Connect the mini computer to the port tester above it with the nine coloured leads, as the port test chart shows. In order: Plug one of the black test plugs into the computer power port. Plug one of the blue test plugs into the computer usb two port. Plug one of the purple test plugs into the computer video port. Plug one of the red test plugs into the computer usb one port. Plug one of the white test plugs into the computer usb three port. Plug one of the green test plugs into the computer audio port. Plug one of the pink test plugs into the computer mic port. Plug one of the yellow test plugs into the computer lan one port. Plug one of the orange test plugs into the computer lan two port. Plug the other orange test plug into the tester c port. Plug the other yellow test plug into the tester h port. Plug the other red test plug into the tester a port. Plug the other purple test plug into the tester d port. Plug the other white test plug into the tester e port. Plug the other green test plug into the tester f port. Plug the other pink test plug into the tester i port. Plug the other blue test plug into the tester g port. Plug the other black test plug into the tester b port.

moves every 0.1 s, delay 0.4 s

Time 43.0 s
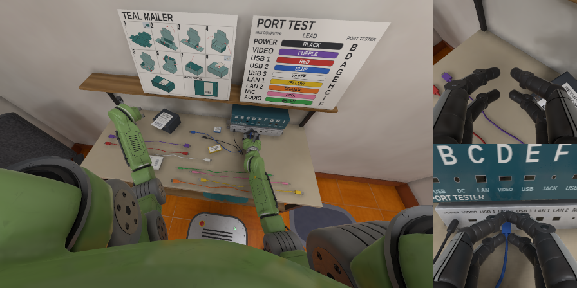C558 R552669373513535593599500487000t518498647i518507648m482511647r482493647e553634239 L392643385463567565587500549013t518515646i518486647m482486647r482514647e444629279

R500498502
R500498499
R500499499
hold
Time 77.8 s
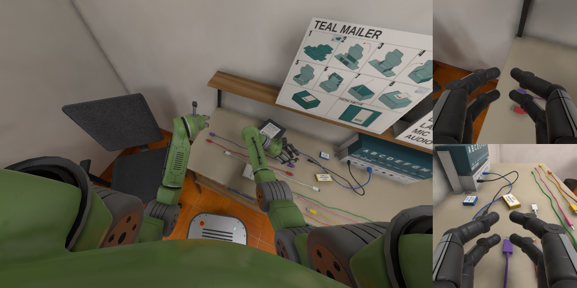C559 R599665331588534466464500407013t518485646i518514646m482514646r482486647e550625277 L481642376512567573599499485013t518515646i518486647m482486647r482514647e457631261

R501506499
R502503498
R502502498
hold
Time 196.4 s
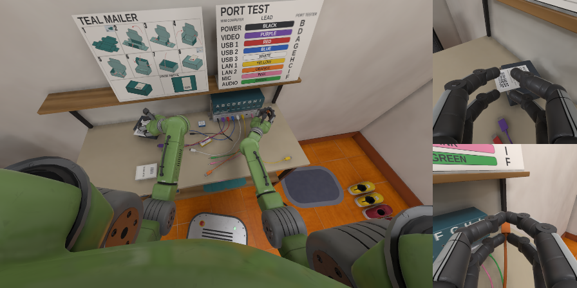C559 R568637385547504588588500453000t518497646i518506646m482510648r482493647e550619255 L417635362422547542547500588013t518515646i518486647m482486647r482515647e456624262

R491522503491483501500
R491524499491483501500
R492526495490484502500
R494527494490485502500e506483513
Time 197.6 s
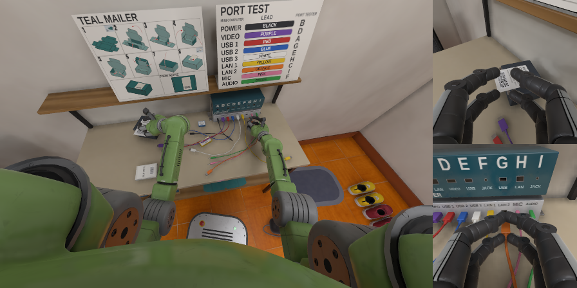C559 R556665393484533593598500517000t518497646i518506646m482510648r482493647e556612265 L417635362422547542547500588013t518515646i518486647m482486647r482515647e456623262

hold
hold
hold
R498500508
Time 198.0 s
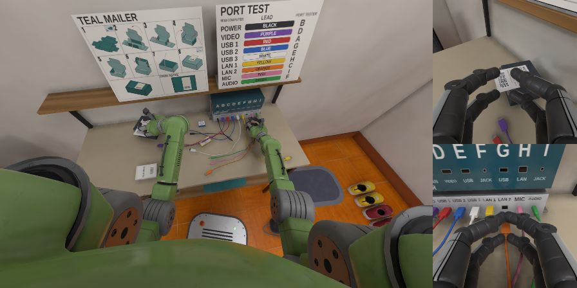C559 R555668394483534593598500518000t518497646i518506646m482510648r482493647e556614266 L417635362422547542547500588013t518515646i518486647m482486647r482515647e456623261

R496501515
R495500516
R496500512
R498500509
R499499506
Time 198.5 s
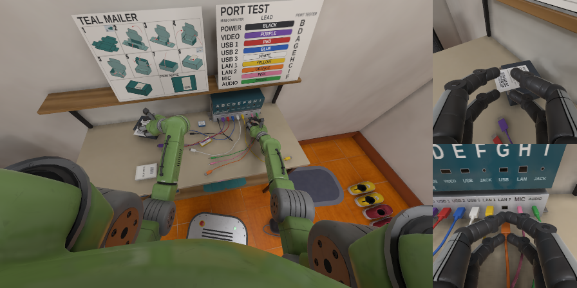C559 R555668395483534593598500518000t518497646i518506646m482510648r482493647e556614268 L417635362422547542547500588013t518515646i518486647m482486647r482515647e456623262

R499498503
R500499502
R502500501
R504499501
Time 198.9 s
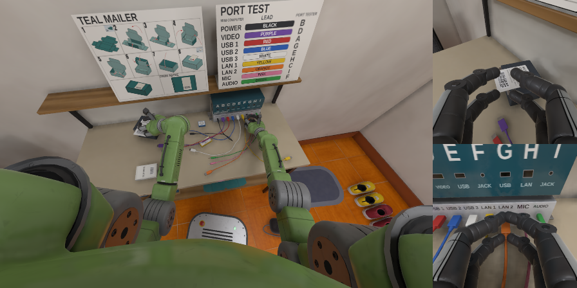C559 R553669401483534593598500518000t518497646i518506646m482510648r482493647e556614274 L417635362422547542547500588013t518515646i518486647m482486647r482515647e456623261

R502499502
R500499503500500500500
R499498504
R498498506
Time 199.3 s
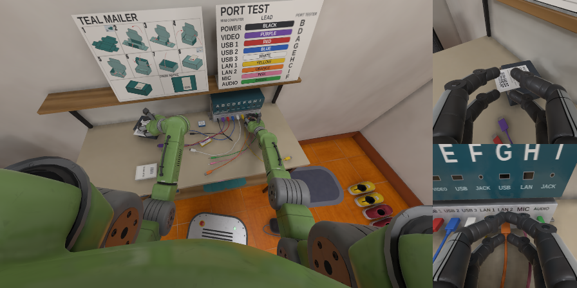C559 R554669403483534593598500518000t518497646i518506646m482510648r482493647e556614276 L417635362422547542547500588013t518515646i518486647m482486647r482515647e456623261

R498498508
R498498508
R498497510
R498498512
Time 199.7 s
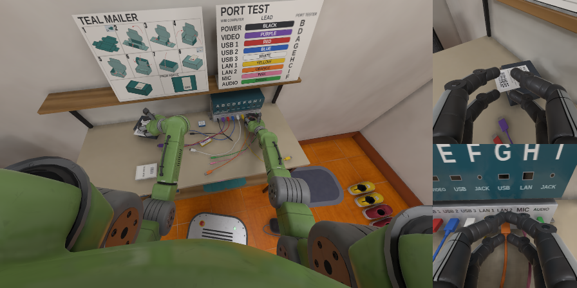C559 R554669404483534592598500518000t518497646i518506646m482510648r482493647e557614277 L417635362422547542547500588013t518515646i518486647m482486647r482515647e456623262

hold
hold
R500498504
R500499501
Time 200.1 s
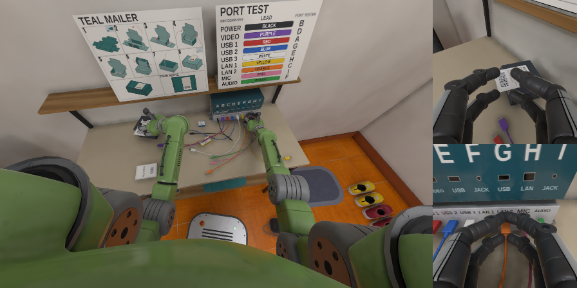C558 R553669406483535592598500518000t518497646i518506646m482510647r482492647e556613280 L417635363422547542547500588013t518515646i518486647m482486647r482515647e456623263

hold
hold
hold
R500499499500500500500
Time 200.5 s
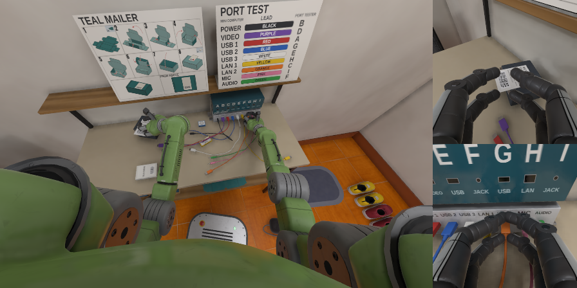C558 R553669407483535592598500518000t518497646i518506646m482510647r482492647e556613280 L417635363422547542547500588013t518515646i518486647m482486647r482515647e456623263

hold
Rr500543466
hold
R500499499
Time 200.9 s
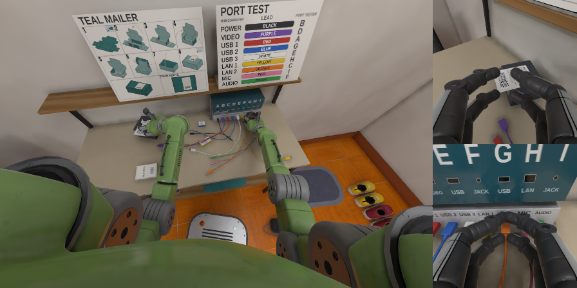C558 R553669406483535592598500518000t518497646i518506646m482510647r482492647e556613279 L417635363422547542547500588013t518515646i518486647m482486647r482515647e456623262

hold
hold
hold
hold
Rt500524484i500464474m500461472r500539472
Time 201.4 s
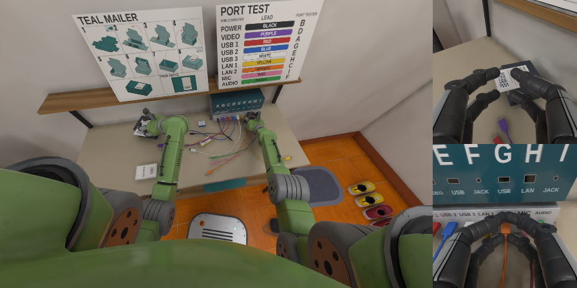C559 R553669405483535592598500518000t518497646i518506646m482510647r482492648e556613278 L417635362422547542547500588013t518515646i518486647m482486647r482515647e456623261

Rt500510493i500481488m500478487r500521487
Rt500494499i500502498m500498497r500500497
Rt500489501i500509500m500505499r500493499
Rm500506499r500492499
Ri500507502r500492501
R500499498m500506501r500493501
Rr500494501
hold
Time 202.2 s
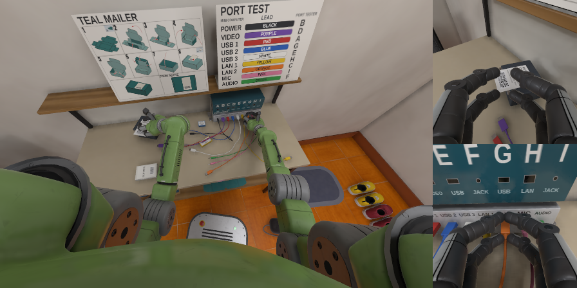C559 R553669405483535592598500518001t518491645i518508645m482510646r482491646e556613278 L417635362422547542547500588013t518515646i518486647m482486647r482515647e456623261

Rm500504501
R500497497r500496501
R501492493501500500500m500504502
R503483486e500500481
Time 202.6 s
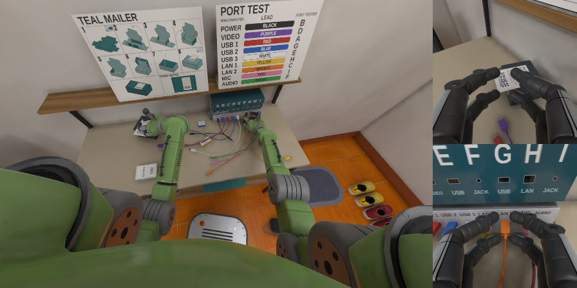C559 R553669405483535592598500518013t518485647i518514647m482514646r482486646e556613278 L417635362422547542547500588013t518515646i518486647m482486647r482515647e456623261

R504472478m500499500r500502500
R500468474500498500500m500497499r500503500e499492469
R492469474500494500500r500504500e498496471 Le500501501
R483470475500490500500e498501474
